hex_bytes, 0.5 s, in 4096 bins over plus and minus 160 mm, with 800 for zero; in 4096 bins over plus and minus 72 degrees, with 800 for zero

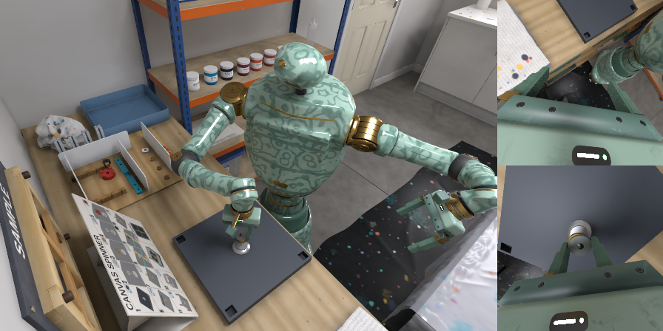R 13 829 553, 0 100 -1, -99 1 12, 41. L 464 660 472, -56 83 8, 13 -1 99, 110. Base. Camera 934, 3 68 73, 100 -4 0

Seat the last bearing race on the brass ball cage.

8137F3800800800800AE8800800800800800800000800800800
